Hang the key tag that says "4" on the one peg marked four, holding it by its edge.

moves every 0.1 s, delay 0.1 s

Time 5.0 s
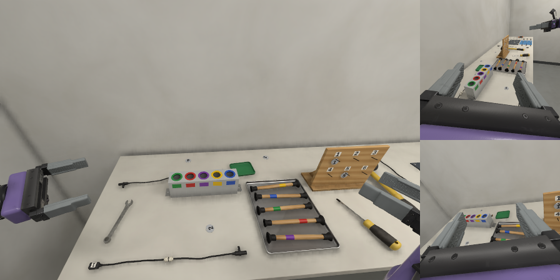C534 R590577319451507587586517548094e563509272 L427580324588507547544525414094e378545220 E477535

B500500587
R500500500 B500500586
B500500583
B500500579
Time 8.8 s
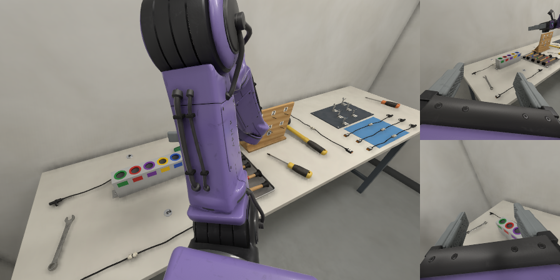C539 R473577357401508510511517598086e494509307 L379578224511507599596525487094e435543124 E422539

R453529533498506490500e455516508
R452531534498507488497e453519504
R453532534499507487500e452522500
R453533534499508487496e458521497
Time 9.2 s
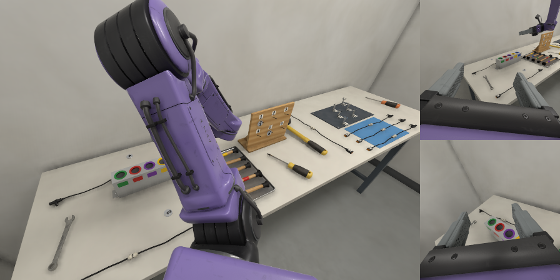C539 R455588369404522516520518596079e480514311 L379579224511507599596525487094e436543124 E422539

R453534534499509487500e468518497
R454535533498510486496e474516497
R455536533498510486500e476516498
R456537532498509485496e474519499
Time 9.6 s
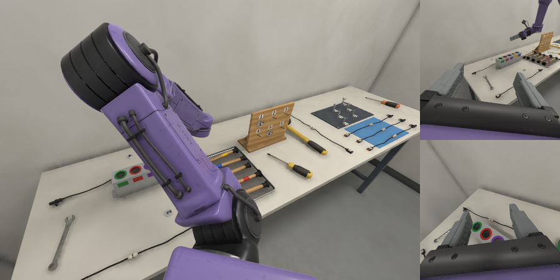C539 R439600381410537524532516594071e467521311 L379579224511507599596525487094e436543124 E422539

R456539532498509485500e469526498
R457540531499510485496e464533496
R458542531499510485500e463538495
R460543530499510485497e465541497
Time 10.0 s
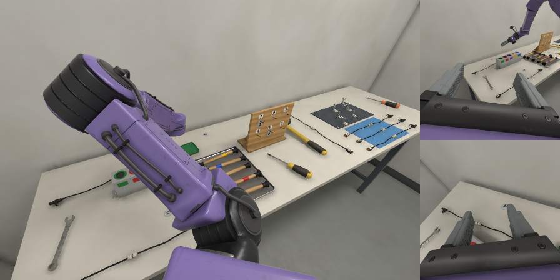C539 R423614392421553532544511589063e457530311 L379579224511507599596525487094e436543124 E422539

R461544529499509486500e469544500
R463546528499509487496e473546502
R466549526499509488500e478548506
R469549524499508489496e483547509
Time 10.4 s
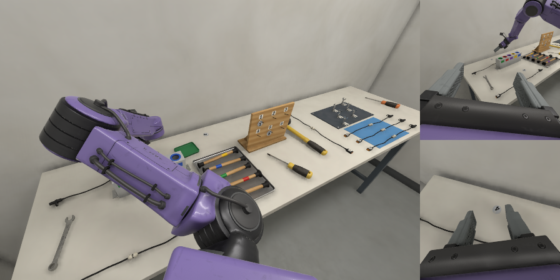C539 R409630402435566538554505584056e446545311 L379579224511507599596525487094e436543124 E422539

R476543518500505492500e489540511
R483533513e494530509
R492519507
R497507503501501500500
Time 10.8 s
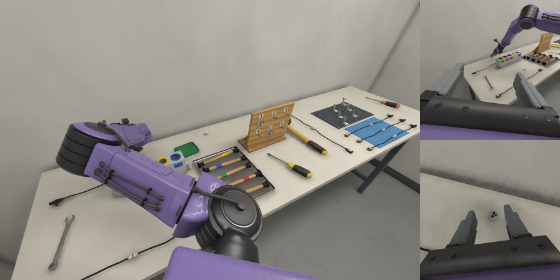C539 R401644408443571541559500581052e442559315 L379579224511507599596525487094e436543124 E422539

hold
hold
hold
hold
hold
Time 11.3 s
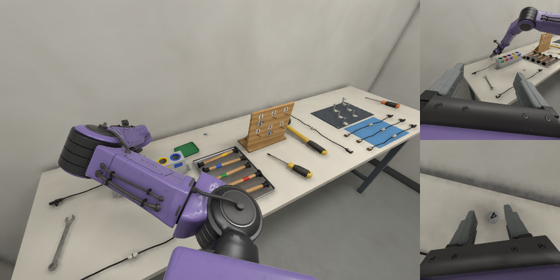C539 R401645409444571542560500580052e441561316 L379579224511507599596525487094e436543124 E422539

R496507504499500500497
R492514507499500500491
R492520508
R495520506500500500495
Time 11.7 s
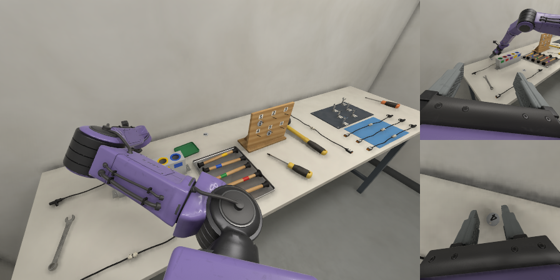C539 R399648411444571542560500580043e441563318 L379579224511507599596525487094e436543124 E422539

R498517503e499515503
R499511500
R500506499
hold
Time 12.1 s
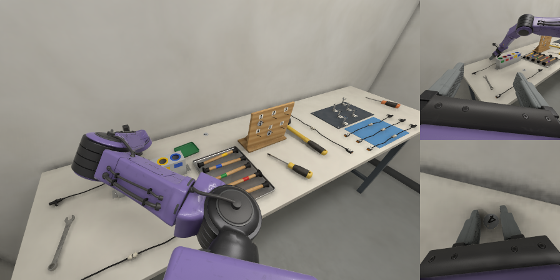C539 R398654412444571542560500580038e441568319 L379579224511507599596525487094e436543124 E422539

hold
hold
R499502500499500500494
R499501500499500500489
R499501499
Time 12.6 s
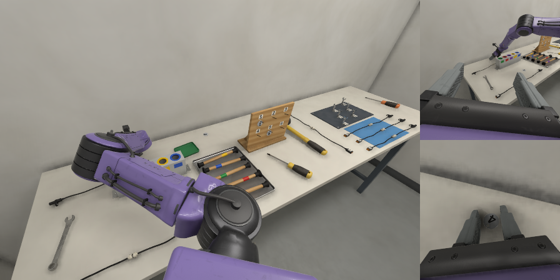C539 R398654412444571542560500580032e441569320 L379579224511507599596525487094e436543124 E422539

hold
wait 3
R500500500
R500494500
R500487500
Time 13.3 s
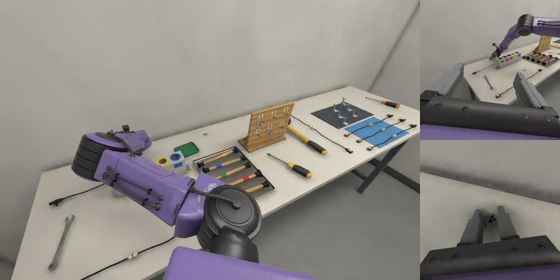C539 R398654411444571542560500580029e441568319 L379579224511507599596525487094e436543124 E422539

R500476500
R500471500
R500476500e500487494
Re499496496
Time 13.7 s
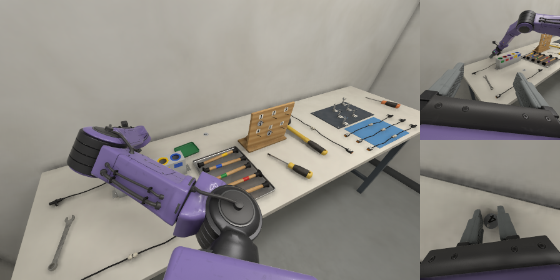C539 R398649411444571542560501580029e442563318 L379579224511507599596525487094e436543124 E422539

hold
hold
hold
R509490499502499499500
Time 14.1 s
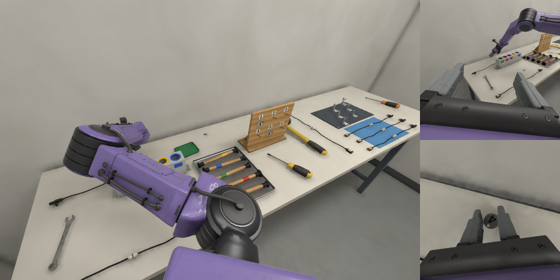C539 R398644411444571541560501580029e442562317 L379579224511507599596525487094e436543124 E422539

R521481499504496497500
R540471498510490492500
R556468496515485486500e501477484
R567469494519480482500e500481482
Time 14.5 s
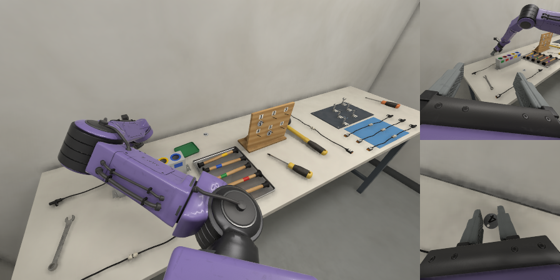C539 R404639411444571542556495583029e442557316 L379579224511507599596525487094e436543124 E422539

R571472494520478481500e499487484
R573477494520477480500e500492490
R574481494519477480500e499497494
R575484493519477479500e500500499
